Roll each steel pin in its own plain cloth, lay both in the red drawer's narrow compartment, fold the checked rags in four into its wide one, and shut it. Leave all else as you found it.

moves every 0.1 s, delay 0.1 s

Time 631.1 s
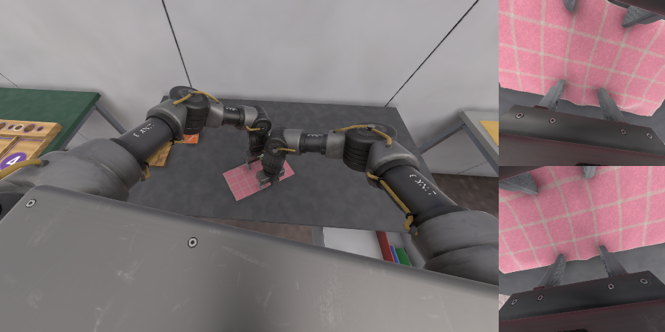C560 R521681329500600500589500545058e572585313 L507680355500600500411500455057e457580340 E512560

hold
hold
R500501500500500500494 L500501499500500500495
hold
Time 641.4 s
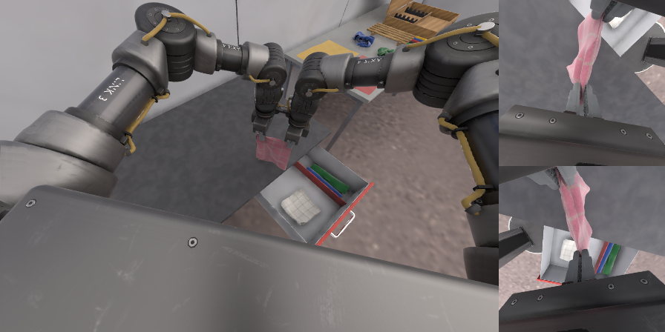C560 R539635351500600500537500593003e585537314 L513635361500600500463500407009e462543345 E512560

B500500426
B500500431
B500500436
B500500442
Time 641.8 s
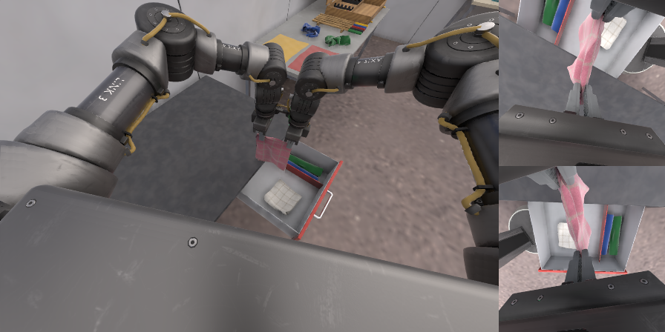C560 R539635351500600500537500593003e585537315 L512635361500600500463500407009e461543345 E512560

R499499500 L498499500 B500500449
B500500457
B500500465
R499500500 L498500501 B500500472
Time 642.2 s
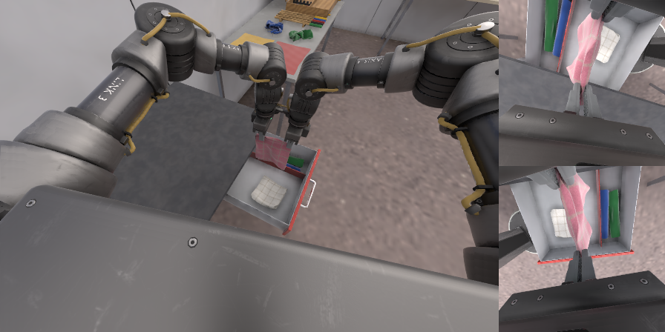C560 R539635351500600500537500593003e583537316 L512635361500600500463500407009e459542345 E512560

R499500500 B500500480
L498500500 B500500489
R498500500 L497500500
hold
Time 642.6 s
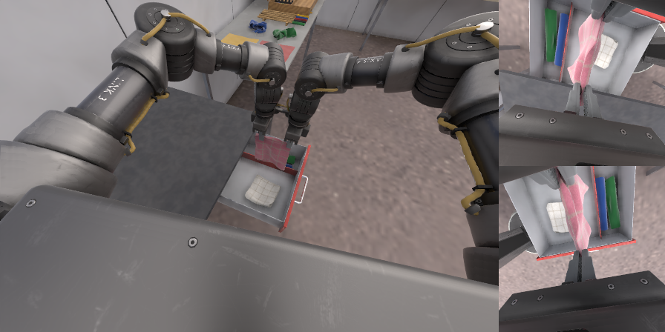C560 R539635351500600500537500593003e582537317 L512635361500600500463500407009e458542345 E512560

hold
hold
R502500499
hold
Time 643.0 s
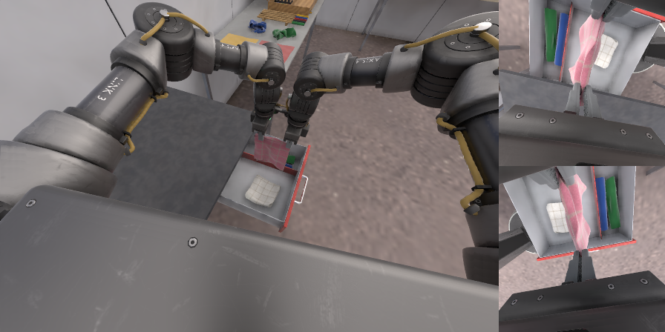C560 R538635351500600500537500593003e582537317 L512635361500600500463500407009e458542344 E512560

hold
hold
hold
R500500500
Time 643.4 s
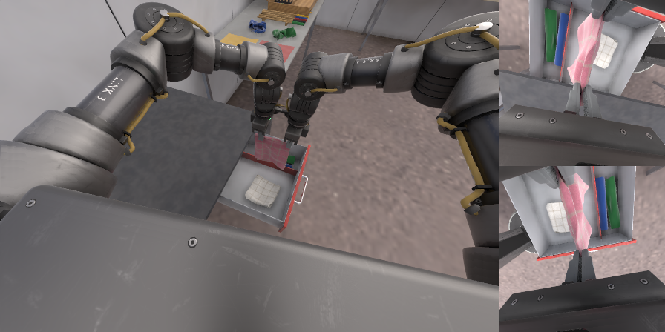C560 R538635351500600500537500593003e582537317 L512635361500600500463500407009e458542345 E512560

hold
hold
hold
hold
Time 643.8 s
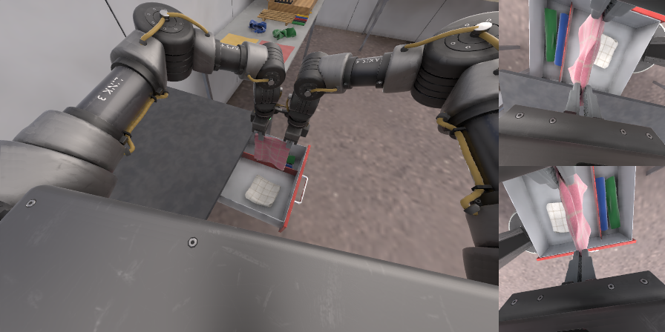C560 R538635351500600500537500593003e582537317 L512635361500600500463500407009e458542345 E512560

hold
hold
hold
hold
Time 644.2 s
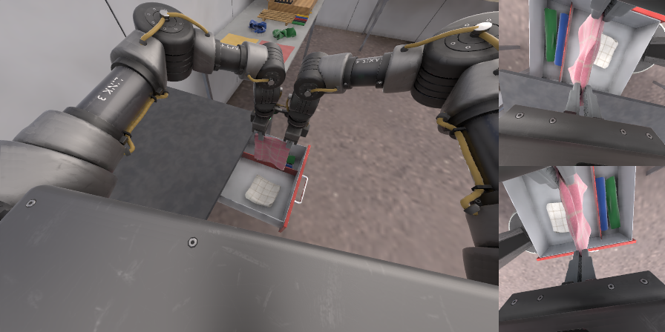C560 R538635351500600500537500593003e582537317 L512635361500600500463500407009e458542345 E512560

R504518507501500500500 L504518508501500499500
R508536514502500499500 L508536515502500499500
R510548519503501499500 L510549519503501499500
R510547520504501498500 L510547520504501499500
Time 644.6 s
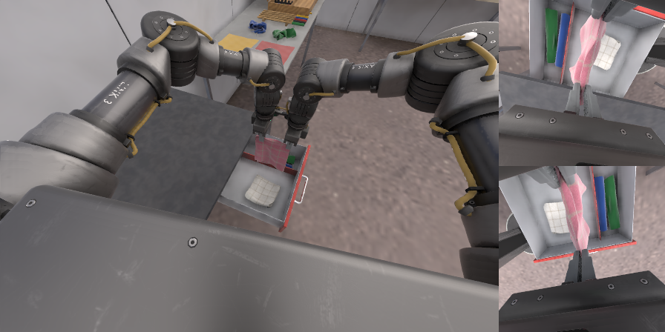C560 R540643354500600502537498593003e581546319 L514643365501600501463501407009e462551344 E512560

R508545516504501499500 L508544516504501499500
R506542512504501498500 L506541513504500498500
R504540510504501499500e488529500 L504540510504500498500
R503538509504500498500 L503539509504500498500
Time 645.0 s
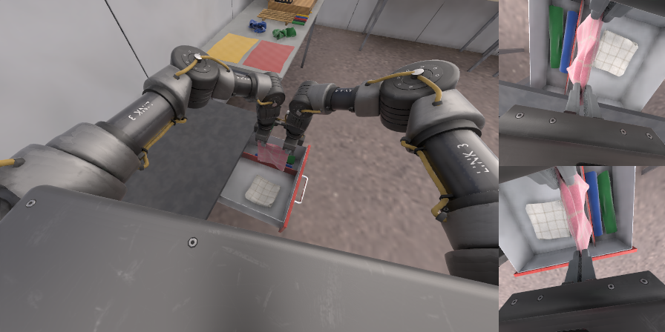C560 R543660360502600506538494592003e576558319 L517660371503600505462506408009e468563341 E512560

R503537508504500499500 L503538508504500499500
R503536507504500499500 L503536507504500499500
R503534506504500499500 L503533506504500499500
R501531504504500498500e492530493 L502530504504500499500
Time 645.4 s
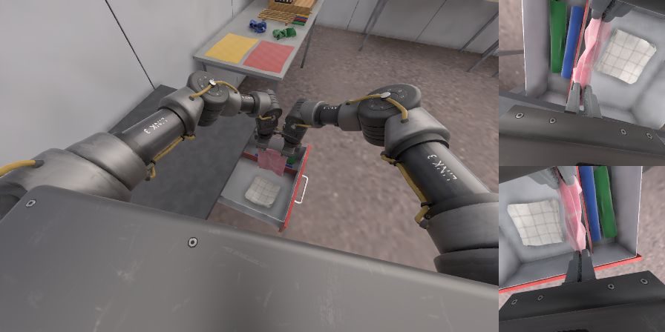C560 R544675363504599510538489592003e572569317 L518675373504599510462511408009e472574336 E512560

R500527501e493530493 L500527501503500499500
R499525499e494528492 L499525498
R499521497501501500500 L499521497
R498519494 L498519494
